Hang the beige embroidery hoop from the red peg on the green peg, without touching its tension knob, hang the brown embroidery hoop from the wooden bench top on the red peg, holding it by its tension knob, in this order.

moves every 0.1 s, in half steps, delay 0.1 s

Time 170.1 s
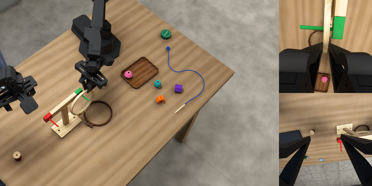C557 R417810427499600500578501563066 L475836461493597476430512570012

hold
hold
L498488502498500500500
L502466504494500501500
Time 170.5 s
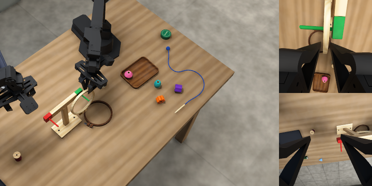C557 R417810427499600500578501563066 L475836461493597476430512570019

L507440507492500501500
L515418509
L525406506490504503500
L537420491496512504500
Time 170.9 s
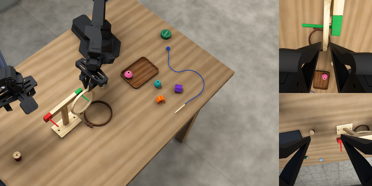C557 R417810427499600500578501563066 L476832462493597477430511571019

L550442472503522508500
L556464453509532509500
L557490439515538513500
L549506434515542515500
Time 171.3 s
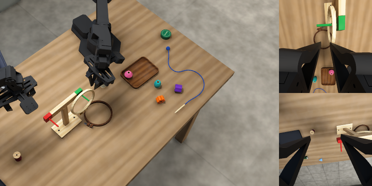C557 R417810427499600500578501563066 L484824457485597483443505582019

L540520432513544515497
L529534435511546515500
L517546438509546515500
L505556445509548515500
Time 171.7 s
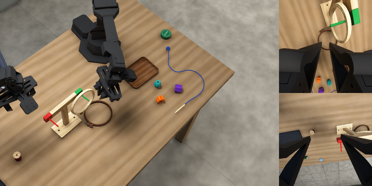C557 R417810427499600500578501563066 L489830447475597496465495594016

L494564450509548515500
L484572457509550515500
L477580464507550515500
L467584471507550515500
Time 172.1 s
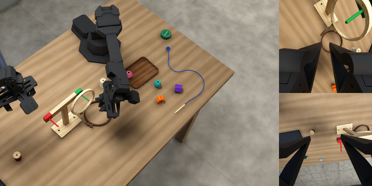C557 R417810427499600500578501563066 L489840441469595508489488599016

L460588479505550516500
L455592490505550514500
L452596502505550514500
L449592512503550512500
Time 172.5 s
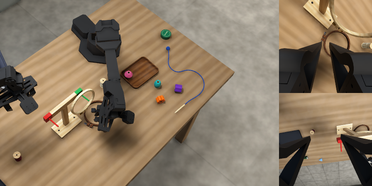C557 R417810427499600500578501563066 L482858439465591523521483596016

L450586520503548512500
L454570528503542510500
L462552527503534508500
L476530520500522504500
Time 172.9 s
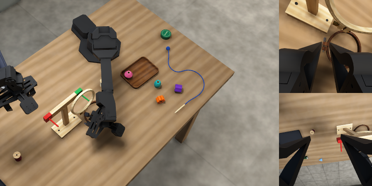C557 R417810427499600500578501563066 L475870443467588533545484588016

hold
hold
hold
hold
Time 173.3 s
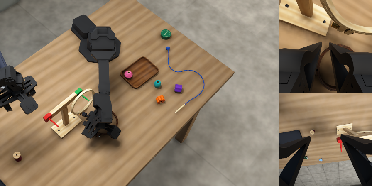C557 R417810427499600500578501563066 L474872444468588535549484586016

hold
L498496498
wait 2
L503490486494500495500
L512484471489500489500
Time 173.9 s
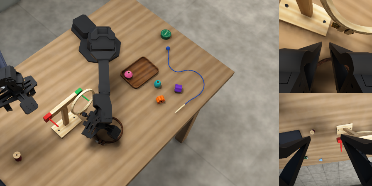C557 R417810427499600500578501563066 L474873444468588535549484586016

L520480454480502480500
L527476443476502472500
L529468437469502467500
L528456433465502463500
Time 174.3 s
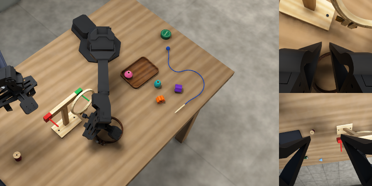C557 R417810427499600500578501563066 L477871439478593529548485587016

L526444434463504461500
L525432436459504461500
L519436444461504461500
L516440454461504461500
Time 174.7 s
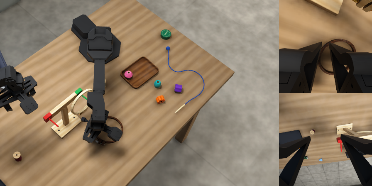C557 R417810427499600500578501563066 L482870431499599516546486588016

L509444461463504461500
L505450465465504461500
L499450468465506463500
L493448470465506465500
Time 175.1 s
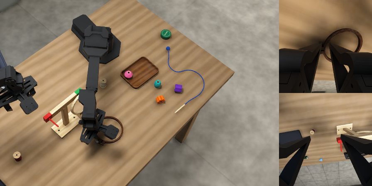C557 R417810427499600500578501563066 L484869426518598503545489589016

L492448475467506471500
L490448479472504476500
L493448485477504484500
hold
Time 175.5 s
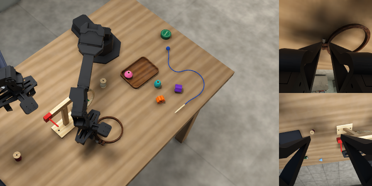C557 R417810427499600500578501563066 L483869423536593491545491589016

hold
L499448490
hold
hold
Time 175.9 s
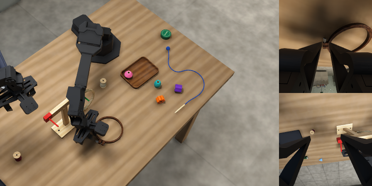C557 R417810427499600500578501563066 L483869423539592489546491588016

L501480494494500501500
L506508496498500498500
L510522495500500498500
L514534495
L515534493500502498500
L515528493
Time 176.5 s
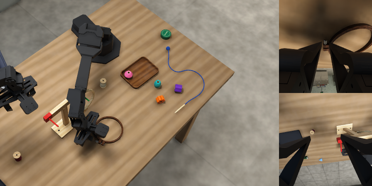C557 R417810427499600500578501563066 L484873423539591489546491588016

L513520493
L510514495
L508506495
hold
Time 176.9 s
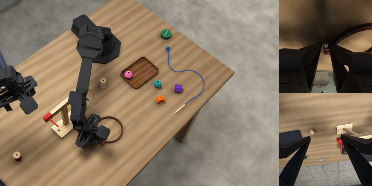C557 R417810427499600500578501563066 L485877422539591489547491588015

hold
L506502497498498498485
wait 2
L506502499500500500500
L504480496498502502500
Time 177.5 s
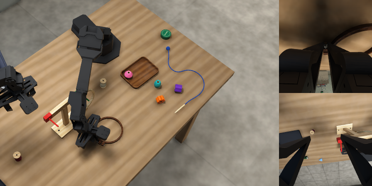C557 R417810427499600500578501563066 L485877422540591488547491588006

L499438486492504505500
L496408478487510513500
L493386466482516520500
L490370457476522528500
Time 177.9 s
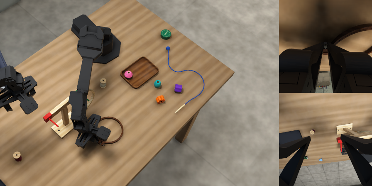C557 R417810427499600500578501563066 L485875422537592489550491586007

L490370455475526532500
L490376459477528536500
L491378465477530538500
L489380471477530538500
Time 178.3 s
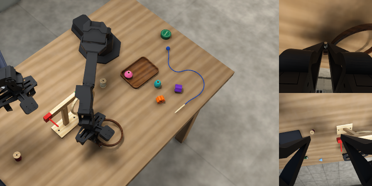C557 R417810427499600500578501563066 L483864417515597480564506576007

L490380477479530538500
L489382483479528538500
L489384487479530538500
L487386489479530538500
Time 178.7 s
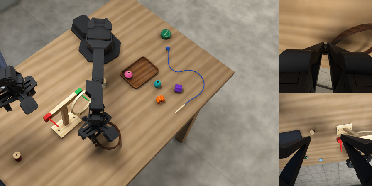C557 R417810427499600500578501563066 L481856415492597475573523564007

L487386493477530538500
L486396495479528538500
L484410497481528538500
L482422500483528540500
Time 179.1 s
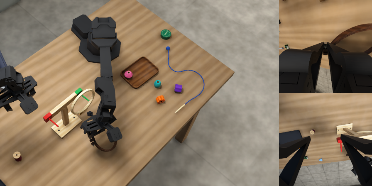C557 R417810427499600500578501563066 L479850415471592474576539552007

L480434502485530539500
L480442504485530539500
L481448508487530539500
L479448510487530539500
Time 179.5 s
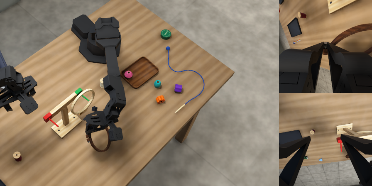C557 R417810427499600500578501563066 L476842416448582476574557536007

L479444512485530539500
L477444512483530540500
L475444512483532540500
L475444514483532540500
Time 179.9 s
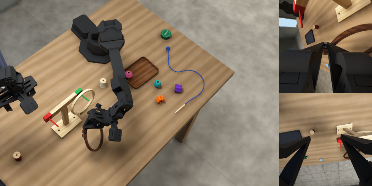C557 R417810427499600500578501563066 L472837419429568482565573521007

L473444516483532540500
L473444518483532540500
L473446518483532540500
L473448518483532540500
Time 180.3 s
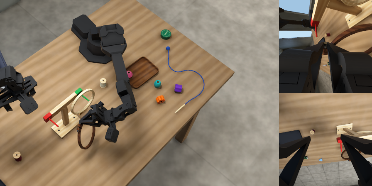C557 R417810427499600500578501563066 L468831422414551492551586505007

L469448519483534540500
L470450521481534540500
L468450521481534538500
L469454519483530534500
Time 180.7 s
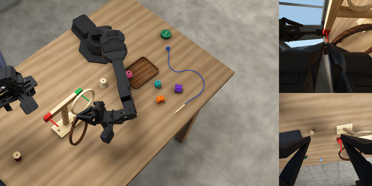C557 R417810427499600500578501563066 L464825425405532505532594491007

L475458516484526529500
L483466511488520521500
L489472507489512515500
hold
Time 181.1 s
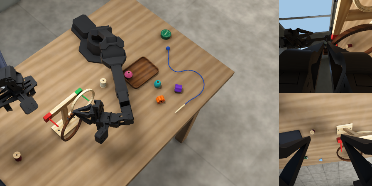C557 R417810427499600500578501563066 L460822427403519516517597483007

L496482502
L496484502494502503500
L498484502
hold
L492486497
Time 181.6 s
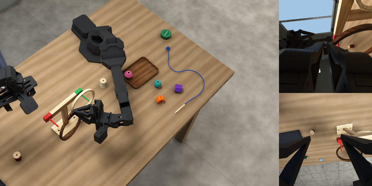C557 R417810427499600500578501563066 L460821427403518517514597482007

L481490488496498500500
L464496481
L450500474494496503500
R494480501 L438492479492498503500
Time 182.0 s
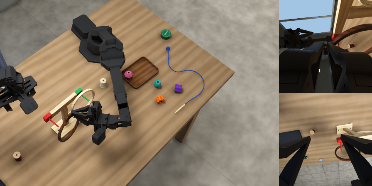C557 R417810427499600500578501563066 L457822425403518516515597482007

L433474496488498501500
L437468513486500499500
L446472529
L459470534
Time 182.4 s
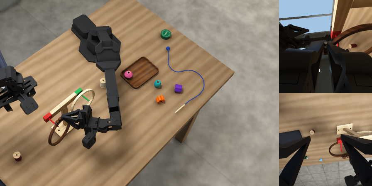C557 R417810427499600500578501563066 L447826424403518516515597482007

L472482528488500499500
L484500519492500501500
L491512511496500500500
L494506504498500500500
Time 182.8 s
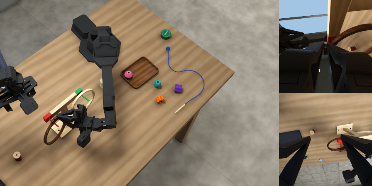C557 R417810427499600500578501563066 L444831427403518516515597481007

L496498502
hold
hold
L496496502500500498510
L496496502500500498508
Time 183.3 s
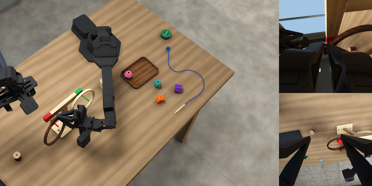C557 R417810427499600500578501563066 L444831427403517516514597480007

hold
hold
L504486498
L516480495496500502500
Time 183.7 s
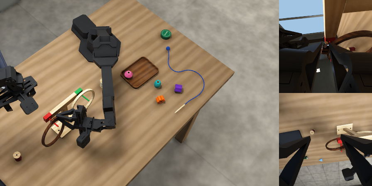C557 R417810427499600500578501563066 L444832427403518516515597481014

L531474489
L549468484494500504500
L561446489492498505520
L568412500488498503500
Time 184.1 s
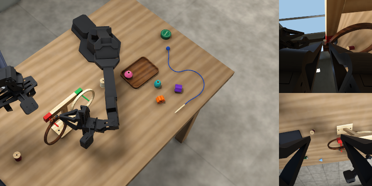C557 R417810427499600500578501563066 L448831426403518516514597481015

L571388514486498501500
L572376524
L567370530
L555372533
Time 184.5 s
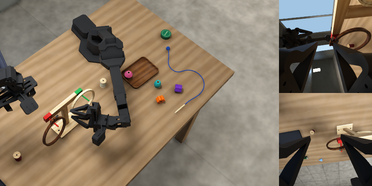C557 R417810427499600500578501563066 L461821427403517515514597482034

L539390529
L522414524
hold
hold
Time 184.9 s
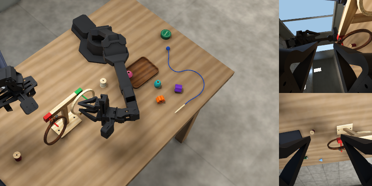C557 R417810427499600500578501563066 L466814429402516515513597481034

hold
hold
hold
hold
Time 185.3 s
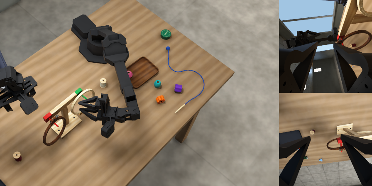C557 R417810427499600500578501563066 L466814429402516515513597481034

hold
hold
hold
hold
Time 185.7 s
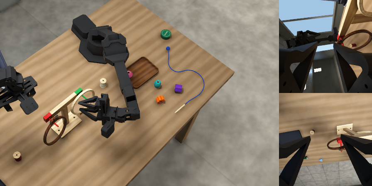C557 R417810427499600500578501563066 L466814429402516515513597481034

hold
hold
hold
hold
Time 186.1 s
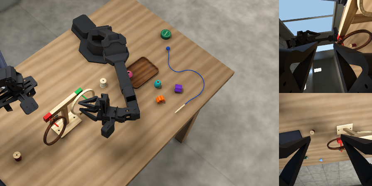C557 R417810427499600500578501563066 L466814429402516515513597481034

hold
hold
hold
hold
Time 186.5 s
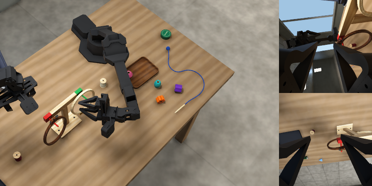C557 R417810427499600500578501563066 L466814429402516515513597481034

done
